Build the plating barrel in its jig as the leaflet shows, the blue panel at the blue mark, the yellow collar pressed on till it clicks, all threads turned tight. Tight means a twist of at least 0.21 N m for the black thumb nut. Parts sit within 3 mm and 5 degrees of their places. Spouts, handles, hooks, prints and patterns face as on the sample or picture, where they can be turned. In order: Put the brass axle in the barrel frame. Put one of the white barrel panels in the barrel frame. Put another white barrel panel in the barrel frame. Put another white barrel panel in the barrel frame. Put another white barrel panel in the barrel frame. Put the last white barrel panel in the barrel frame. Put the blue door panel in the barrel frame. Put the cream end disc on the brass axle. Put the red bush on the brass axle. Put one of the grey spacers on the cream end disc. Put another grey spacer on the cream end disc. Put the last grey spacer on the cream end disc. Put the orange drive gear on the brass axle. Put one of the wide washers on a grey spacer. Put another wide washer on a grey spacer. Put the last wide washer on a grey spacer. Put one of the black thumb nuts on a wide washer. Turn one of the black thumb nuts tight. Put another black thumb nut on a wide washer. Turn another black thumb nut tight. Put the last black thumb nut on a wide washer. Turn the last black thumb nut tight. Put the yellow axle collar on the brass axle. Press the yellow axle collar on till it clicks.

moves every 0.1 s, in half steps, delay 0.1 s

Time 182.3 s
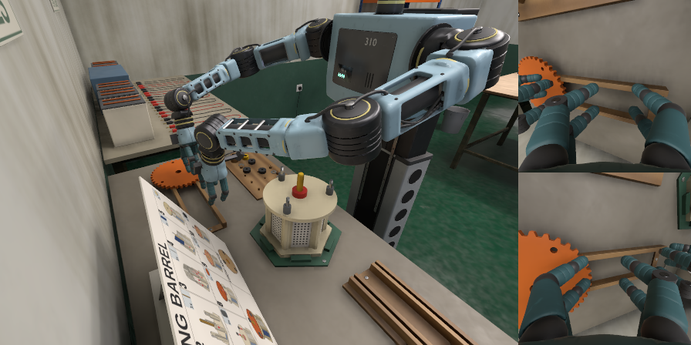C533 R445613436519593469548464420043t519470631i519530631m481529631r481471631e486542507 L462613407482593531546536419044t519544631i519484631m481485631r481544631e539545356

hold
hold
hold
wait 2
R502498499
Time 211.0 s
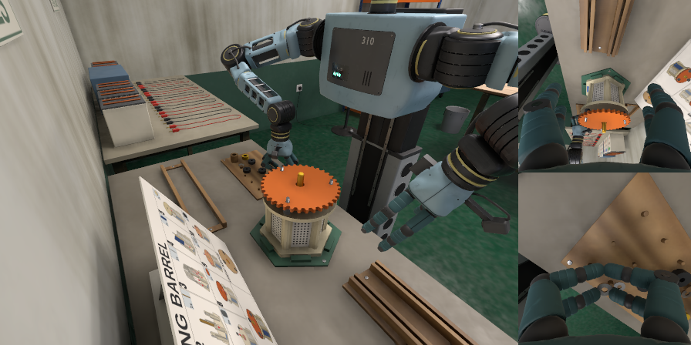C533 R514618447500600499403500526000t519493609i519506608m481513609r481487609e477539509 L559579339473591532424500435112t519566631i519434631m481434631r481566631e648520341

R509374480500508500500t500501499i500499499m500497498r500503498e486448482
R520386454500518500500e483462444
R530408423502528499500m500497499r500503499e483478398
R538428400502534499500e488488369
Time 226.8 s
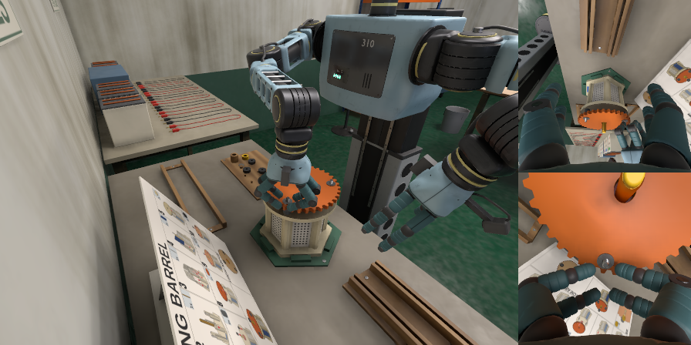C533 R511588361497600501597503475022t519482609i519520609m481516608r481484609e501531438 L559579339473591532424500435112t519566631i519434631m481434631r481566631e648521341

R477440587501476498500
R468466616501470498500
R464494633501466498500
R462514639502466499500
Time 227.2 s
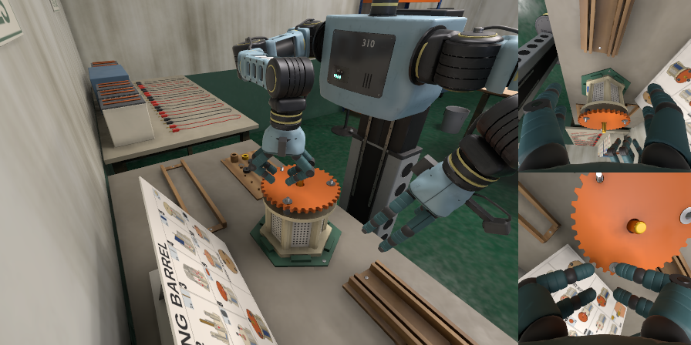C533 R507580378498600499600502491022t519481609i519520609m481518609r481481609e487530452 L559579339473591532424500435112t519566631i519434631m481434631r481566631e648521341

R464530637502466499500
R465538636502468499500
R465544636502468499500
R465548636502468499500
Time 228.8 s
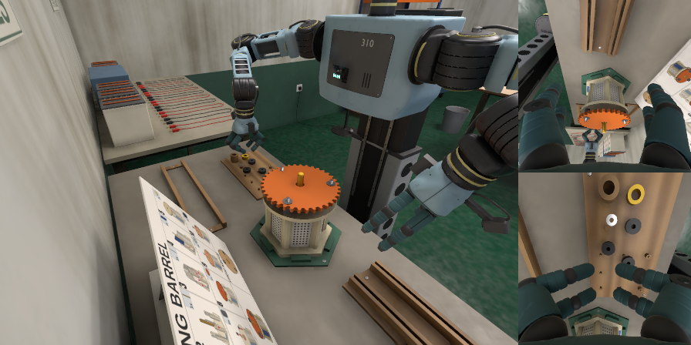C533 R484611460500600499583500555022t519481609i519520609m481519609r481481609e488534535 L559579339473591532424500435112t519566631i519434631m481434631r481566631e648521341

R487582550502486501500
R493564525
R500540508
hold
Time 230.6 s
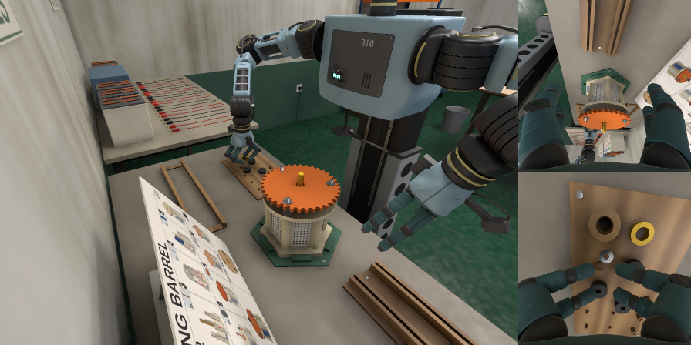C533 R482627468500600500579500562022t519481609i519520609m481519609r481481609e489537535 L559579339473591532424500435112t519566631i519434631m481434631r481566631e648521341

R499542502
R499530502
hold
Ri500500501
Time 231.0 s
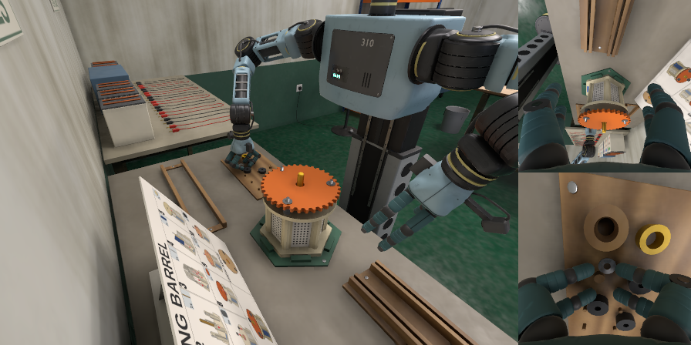C533 R481633468501600500578500562022t519481609i519519608m481518609r481481609e488538534 L559579339473591532424500435112t519566631i519434631m481434631r481566631e648521341

hold
Rm500501501
Rt500500501
Rt500504501i500496501m500496501r500505501
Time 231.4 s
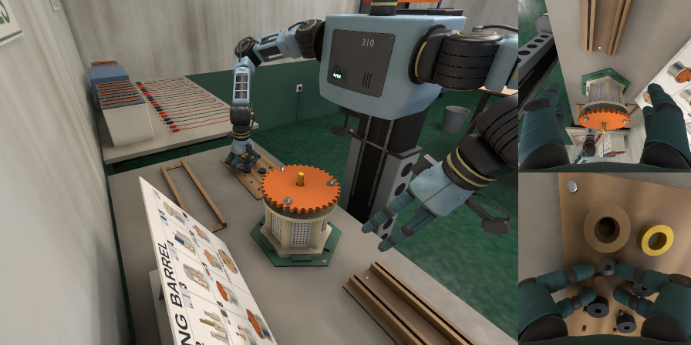C533 R481633468500600500578500562022t519481609i519519608m481518609r481481609e488538533 L559579339473591532424500435112t519566631i519434631m481434631r481566631e648521341

hold
Rt500505500i500496500m500495500r500505500
Rt500505500i500495500m500495500r500505500
Rt500505500m500495500r500505500
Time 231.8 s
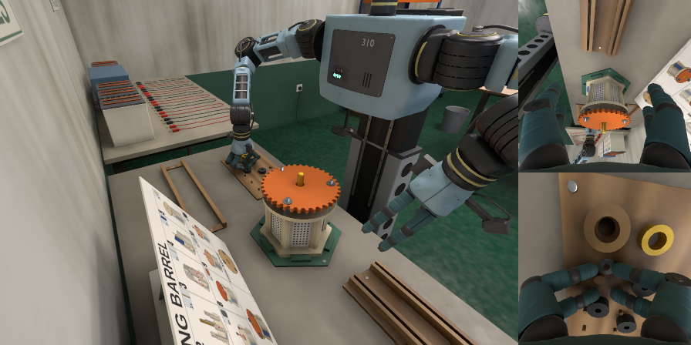C533 R481633468500600500578500562011t519487609i519515608m481513609r481488609e488538534 L559579339473591532424500435112t519566631i519434631m481434631r481566631e648521341

Rt500505500i500498500m500495500r500505500
Rt500499500i500501500m500495500r500505500
R501504502500500500500t500499500i500501500m500495500r500505500
Rm500495500r500505500
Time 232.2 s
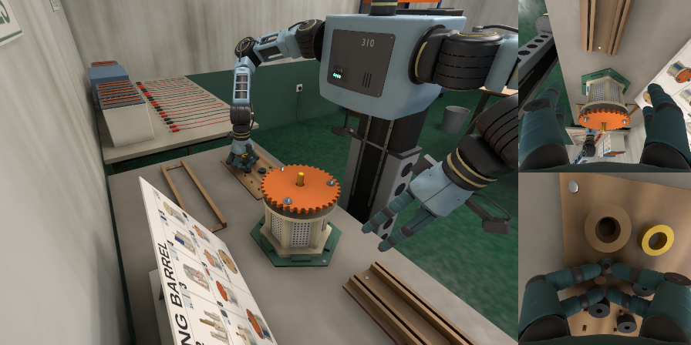C533 R481633468500600500578500562011t519488608i519515608m481508609r481493609e488538533 L559579339473591532424500435112t519566631i519434631m481434631r481566631e648521341

Rt500501500i500499500m500500499r500501499
Rt500503499i500496499m500498498r500502498
hold
hold
Ri500496498r500502498
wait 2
R503482503
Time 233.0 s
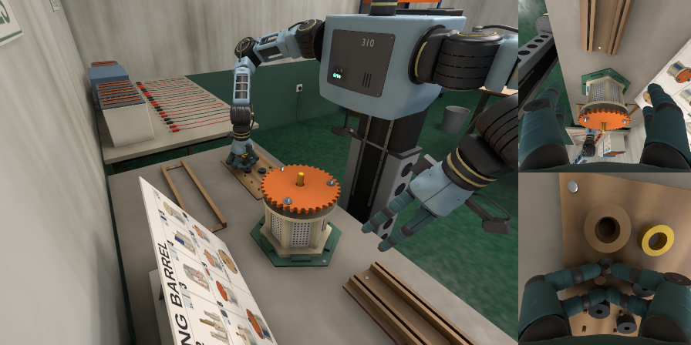C533 R481633468500600500578500562010t519488609i519515608m481507608r481494608e488538533 L559579339473591532424500435112t519566631i519434631m481434631r481566631e648521341

R504462499500496500500
R510432484500478500500
R520414464500456500500
R532408440500432500500
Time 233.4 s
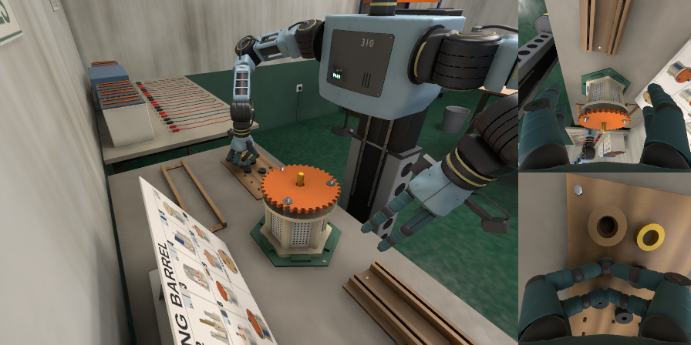C533 R482626467500600500574500567010t519489609i519515608m481507608r481494608e488536535 L559579339473591532424500435112t519566631i519434631m481434631r481566631e648521341

R541412420500414500500
R547418407500402500500
R551424400500394500500e448496412
R552428396500388500500
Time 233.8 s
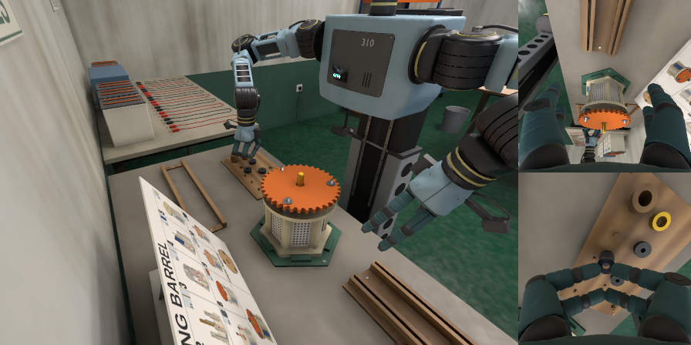C533 R488612454500600500535500594010t519489609i519515608m481507608r481494608e482536525 L559579339473591532424500435112t519566631i519434631m481434631r481566631e648521341

R554428396502382501500
R554430396502380501500
R553430398500378500500
R551430398498380499500
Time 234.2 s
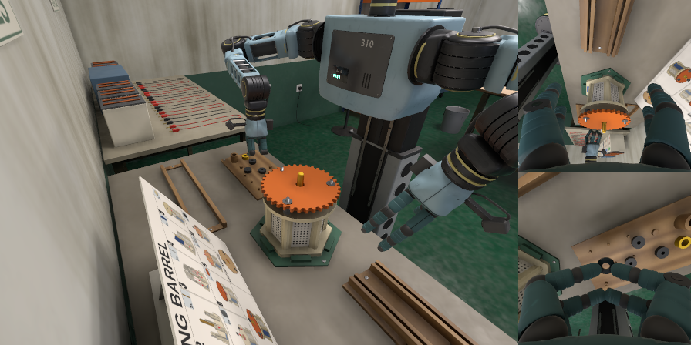C533 R497600436500600501468499595010t519489609i519515608m481507608r481494608e474534505 L559579339473591532424500435112t519566631i519434631m481434631r481566631e648521341

R551430398498382499500
R552430396498386499500
R553434398500388500500
R553452400499392502500
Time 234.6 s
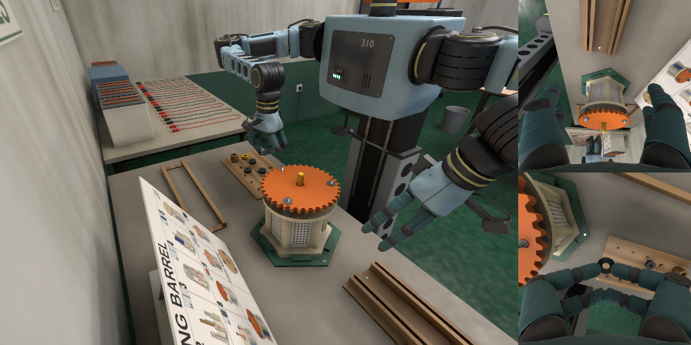C533 R505588418500600500416500554010t519489609i519515608m481507608r481494608e473529485 L559579339473591532424500435112t519566631i519434631m481434631r481566631e648521341

R549476407498400499500
R533504436498426499500
R517524465498456499500
R504526491
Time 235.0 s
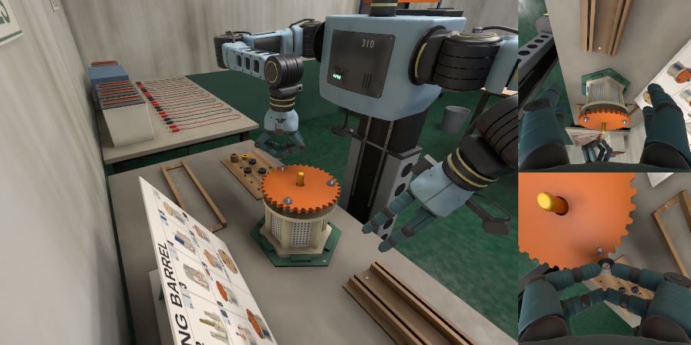C533 R512586403500600501400500502010t519489609i519515608m481507608r481494608e476528471 L559579339473591532424500435112t519566631i519434631m481434631r481566631e648521341

R502516501498494499500
hold
hold
hold
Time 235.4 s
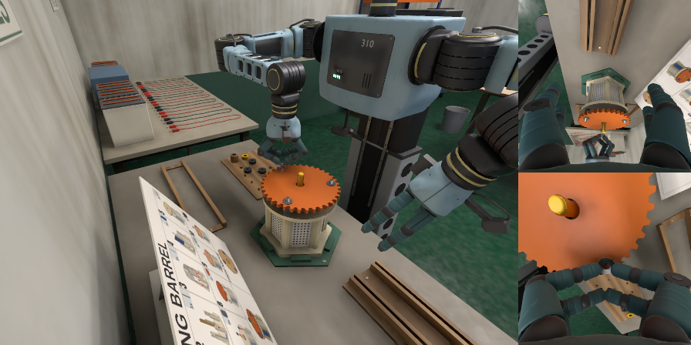C533 R512588403500600500400500499010t519489609i519515608m481507608r481494608e477529470 L559579339473591532424500435112t519566631i519434631m481434631r481566631e648521341

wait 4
R499500504
hold
hold
R501498504
hold
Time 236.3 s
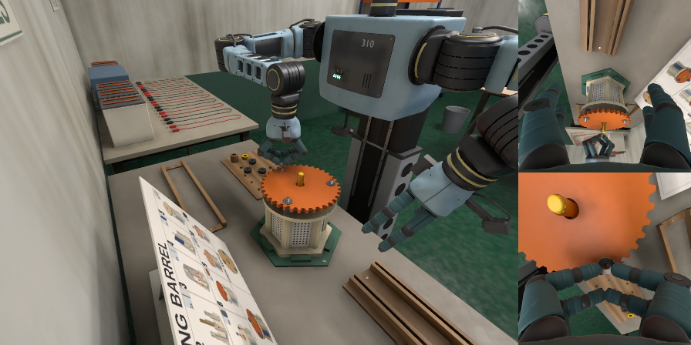C533 R512588403500600500400500499010t519489609i519515608m481507608r481494608e476529471 L559579339473591532424500435112t519566631i519434631m481434631r481566631e648521341

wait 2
R500506506
R502510509499500498500
R502516509
R502516507
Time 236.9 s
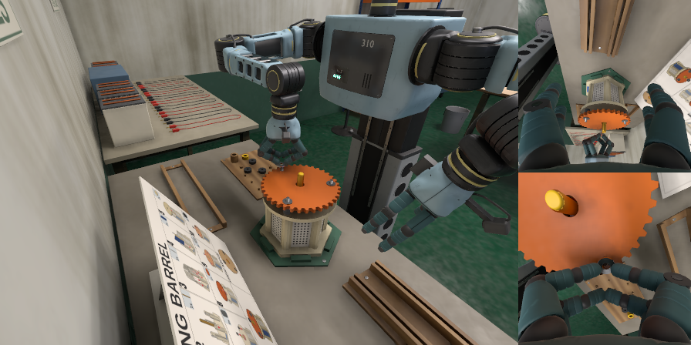C533 R512589404501600500400501499010t519489609i519515608m481507608r481494608e476530472 L559579339473591532424500435112t519566631i519434631m481434631r481566631e648521341

R501518502
R501516502
R501514502
hold
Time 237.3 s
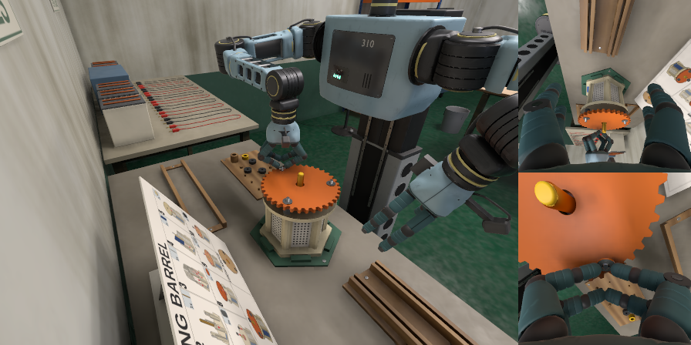C533 R513592404501600500400501499010t519489609i519515608m481507608r481494608e476531472 L559579339473591532424500435112t519566631i519434631m481434631r481566631e648521341

hold
hold
Ri500497499r500502499
Rt500501500i500499500m500499500r500501500
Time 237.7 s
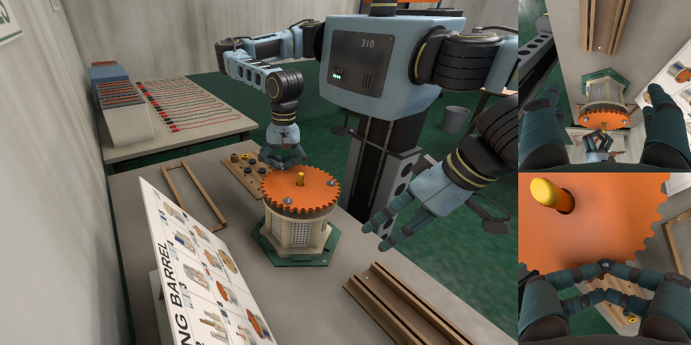C533 R513592404501600500400501499010t519489609i519515608m481507608r481494608e476532472 L559579339473591532424500435112t519566631i519434631m481434631r481566631e648521341

Rt500499500i500501500m500501500r500499500
R499496502t500496500i500503500m500503500r500497500
R499484502t500494500i500506500m500506500r500495500
R499466502t500493500m500511500r500489500
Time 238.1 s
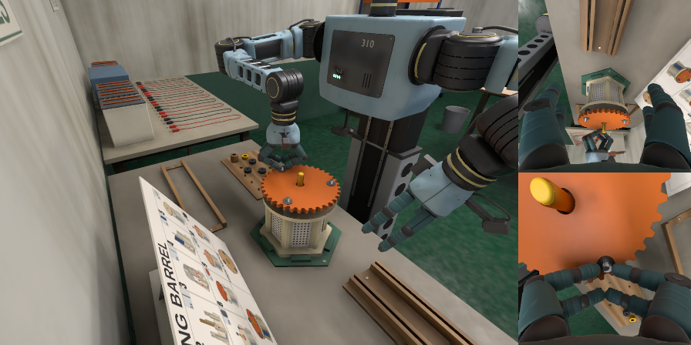C533 R513592404501600500400501499015t519485609i519517609m481509608r481491608e476531472 L559579339473591532424500435112t519566631i519434631m481434631r481566631e648521341

R501444502i500502500e496466501
R501428502e499460496
R501430502
R499442502
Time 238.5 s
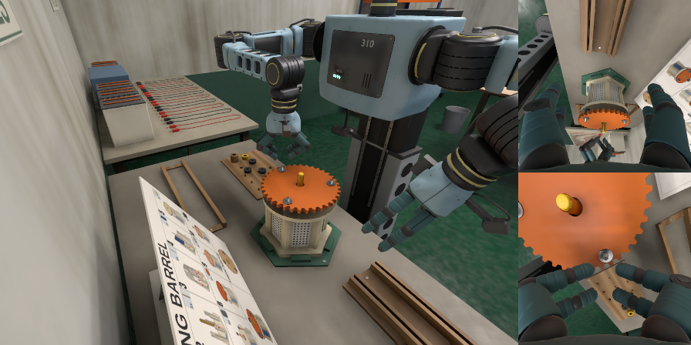C533 R513580404501600499400501499023t519481609i519520609m481519608r481482608e476526472 L559579339473591532424500435112t519566631i519434631m481434631r481566631e648520341

R501466504
hold
hold
hold
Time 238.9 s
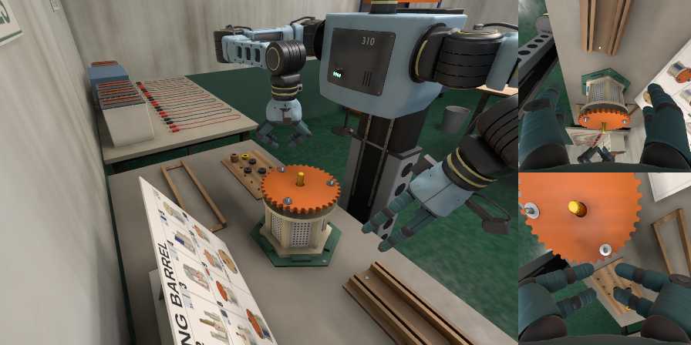C533 R513577404501600500400501499022t519481609i519519609m481519609r481482608e476524472 L559579339473591532424500435112t519566631i519434631m481434631r481566631e648520341

hold
Rt500499503i500501503m500502503r500497503
Rt500489513i500511513m500512513r500488513
Rt500474521i500528522m500529522r500471522
Rt500463519i500540520m500540520r500460520
Rt500465509i500535511m500535511r500464511
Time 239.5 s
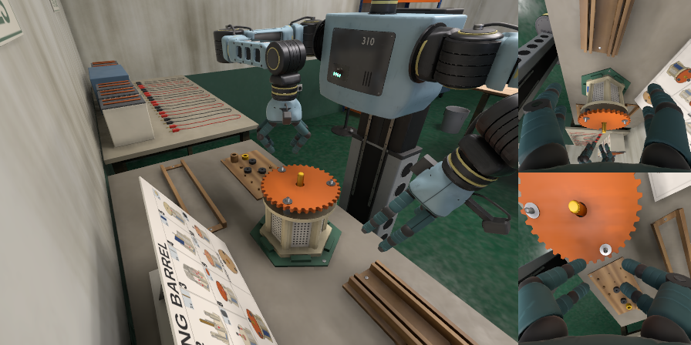C533 R513577404501600500400501499070t519456630i519542629m481543629r481458629e476524472 L559579339473591532424500435112t519566631i519434631m481434631r481566631e648520341

Ri500524502m500523502r500476502
Rt500490499i500511499m500511499
hold
hold
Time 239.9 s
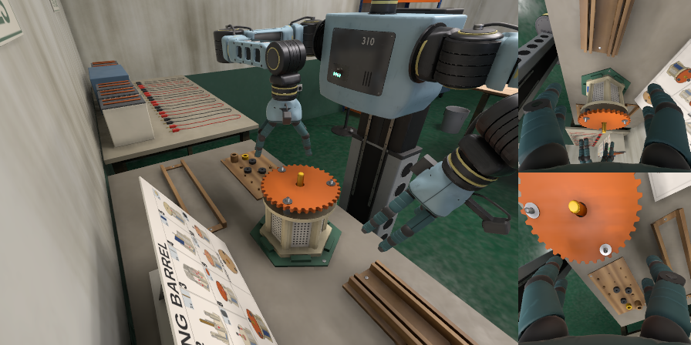C533 R513577404501600500400501499112t519434631i519566631m481566631r481434631e476524472 L559579339473591532424500435112t519566631i519434631m481434631r481566631e648520341

R498484508t500512500i500488500m500488500r500512500
R495474519500498500500i500488500
R486480548500496500500t500511500i500489500m500489500r500512500
R476500578500494500500t500511499i500490499m500489499r500511499
R467526603500492500500t500511500i500489500m500489500r500511500
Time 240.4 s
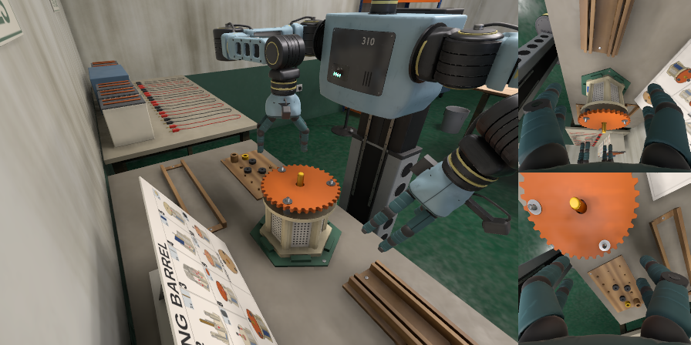C533 R511574408501600499400501498091t519447631i519554632m481554631r481446631e474523478 L559579339473591532424500435112t519566631i519434631m481434631r481566631e648520341

R464544615502492501500t500511500i500489500m500489500r500512500
R464556617502492501500t500512500i500489500m500488500r500512500
R466562615502490501500t500512500i500489500m500488500r500512500
R466564615502490501500t500512500i500489500m500488500r500512500
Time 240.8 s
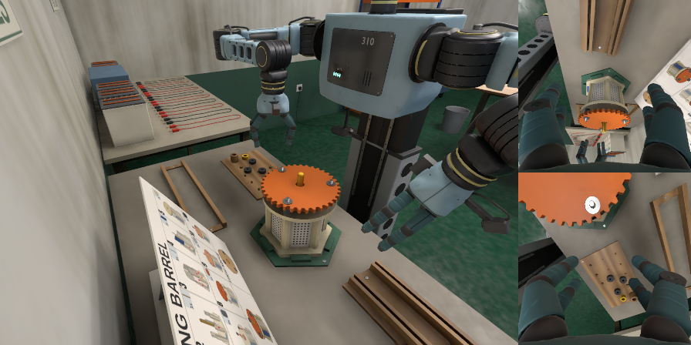C533 R505581426501600499400501494064t519461631i519542631m481541631r481460631e473526498 L559579339473591532424500435112t519566631i519434631m481434631r481566631e648520341

R466562615502490501500t500512500i500489500m500488500r500512500
R464562615502492501500t500512500i500488500m500488500r500512500
R464562615502492501500t500511500i500488500m500488500r500512500
R464562615501490502500t500505500i500488500m500494500r500505500
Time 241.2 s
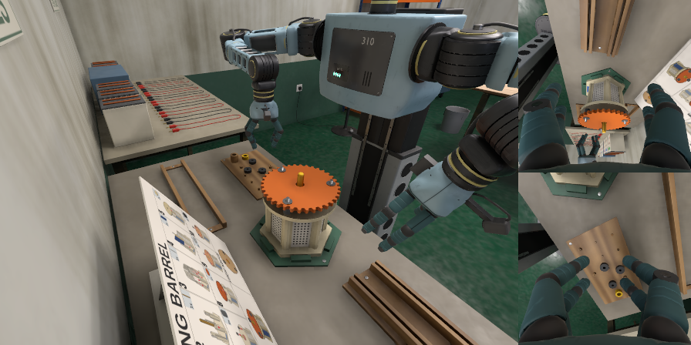C533 R499592445501600500401501488037t519476631i519529632m481527631r481473631e479529520 L559579339473591532424500435112t519566631i519434631m481434631r481566631e648520341

R464562615501490502500t500503500i500494500m500494500r500506500
R465566613501492502500t500503499i500496499m500496499r500504499
R468572607502492501500t500509497i500490496m500488496r500512496
R472578594t500501500i500498500m500498500r500502500
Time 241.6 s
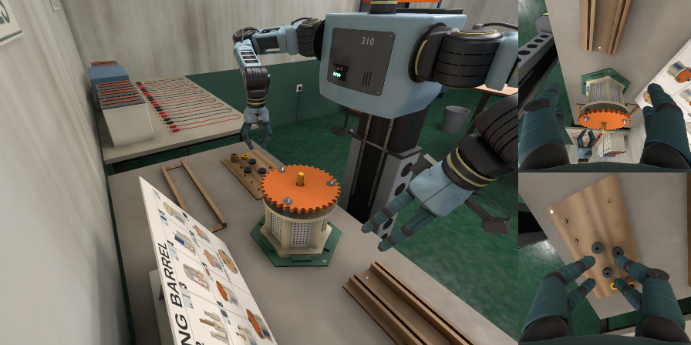C533 R493603463501600500401501483023t519481631i519520631m481520631r481480631e491529539 L559579339473591532424500435112t519566631i519434631m481434631r481566631e648520341

R477582575502494501500t500498501
R486574548499496502500
R493558525
R500534508i500501500
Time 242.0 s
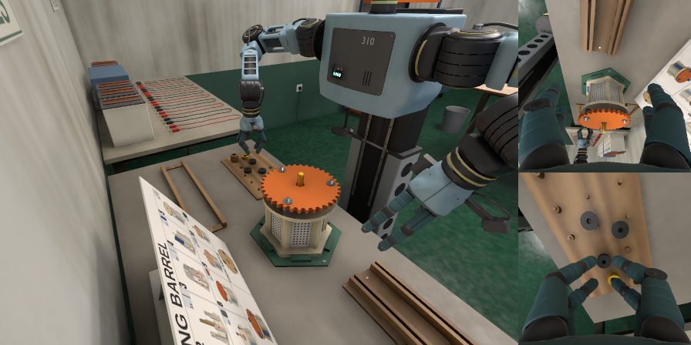C533 R490616475501600500402501480021t519481631i519518631m481518631r481482631e496529544 L559579339473591532424500435112t519566631i519434631m481434631r481566631e647520341

Rr500499500
R502504501
hold
hold
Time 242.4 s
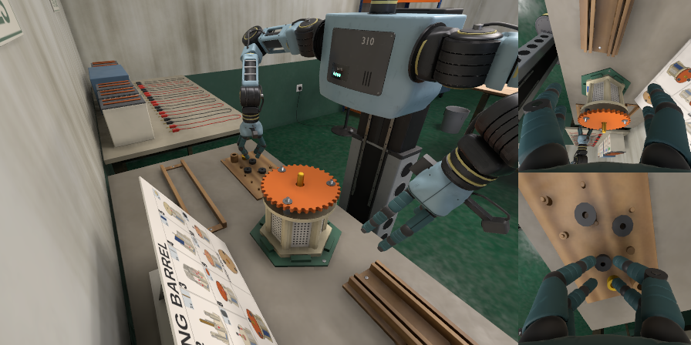C533 R490619475500600500402500480022t519481631i519519631m481519631r481481631e495530543 L559579339473591532424500435112t519566631i519434631m481434631r481566631e647520341

hold
hold
R502498499
hold
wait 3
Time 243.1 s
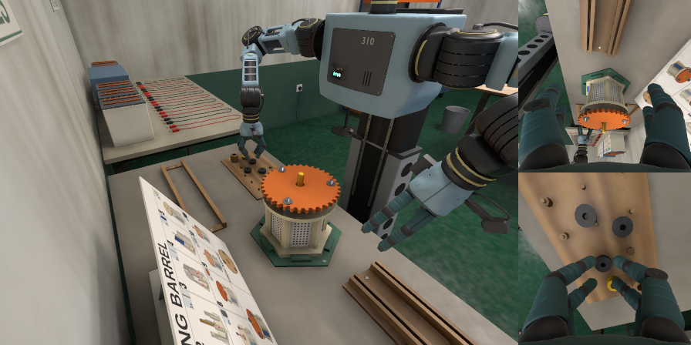C533 R490619475500600500402500480022t519481631i519519631m481519631r481481631e495530543 L559579339473591532424500435112t519566631i519434631m481434631r481566631e647520341

R503516503500484500500
R505530503502472501500
R505542503502472501500
R504542501
R502530501
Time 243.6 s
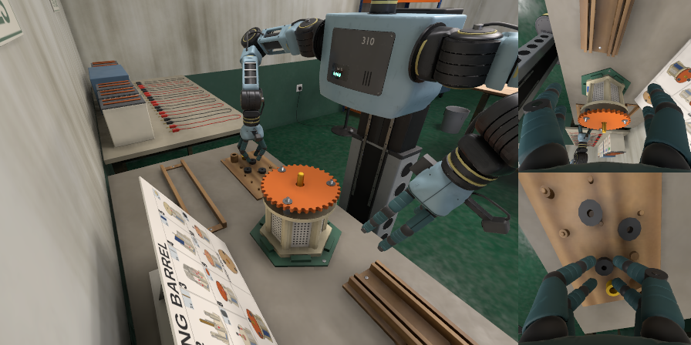C533 R490624475500600501405500468022t519481631i519519631m481519631r481481631e493532541 L559579339473591532424500435112t519566631i519434631m481434631r481566631e647520341

hold
R501504502
hold
hold
